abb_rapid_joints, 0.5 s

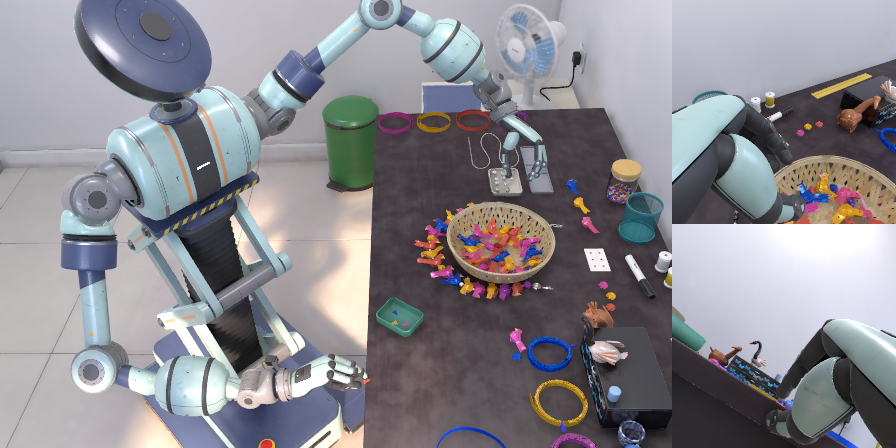R joints 28 30 -55 91 -154 -12 -167, 583 7 3, 58 65 -50, 33 38 87, 6, tips 15 32 124, 16 61 125, 6 44 75, -10 40 66. L joints -24 135 -33 87 53 33 122, 528 576 188, 27 -51 -82, -89 -46 0, 31, tips 15 -24 124, 21 -70 125, 4 -71 125, -12 -70 121. Torso joints 287. Camera 1206 -488 1133, -60 46 -66, 66 75 -8
T_ROB_R: MoveAbsJ [28.4,29.6,-54.6,90.5,-153.8,-12.0,-167.1], vmax, fine, tool0;
T_ROB_R: g_MoveTo 5.9;
T_ROB_R: Set_thumb [14.8,31.5,124.1];
T_ROB_R: Set_index [15.6,61.3,125.2];
T_ROB_R: Set_middle [6.4,43.6,74.8];
T_ROB_R: Set_ring [-9.9,40.1,66.2];
T_ROB_L: MoveAbsJ [-24.3,135.4,-33.1,86.8,52.9,33.3,122.4], vmax, fine, tool0;
T_ROB_L: g_MoveTo 31.4;
T_ROB_L: Set_thumb [14.9,-23.6,124.3];
T_ROB_L: Set_index [20.8,-69.5,125.5];
T_ROB_L: Set_middle [3.8,-70.5,124.9];
T_ROB_L: Set_ring [-12.4,-70.4,121.5];
Set_torso [287.0];

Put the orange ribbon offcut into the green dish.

T_ROB_R: MoveAbsJ [26.7,27.9,-52.5,90.0,-154.2,-11.2,-168.9], vmax, fine, tool0;
T_ROB_R: g_MoveTo 6.4;
T_ROB_R: Set_thumb [14.8,31.3,124.1];
T_ROB_R: Set_index [15.5,61.7,125.2];
T_ROB_R: Set_middle [6.3,43.5,74.7];
T_ROB_R: Set_ring [-9.9,40.2,65.5];
T_ROB_L: Set_thumb [15.1,-23.9,124.9];
T_ROB_L: Set_index [20.8,-69.7,125.5];
T_ROB_L: Set_middle [3.8,-70.8,124.6];
T_ROB_L: Set_ring [-12.4,-70.3,121.2];
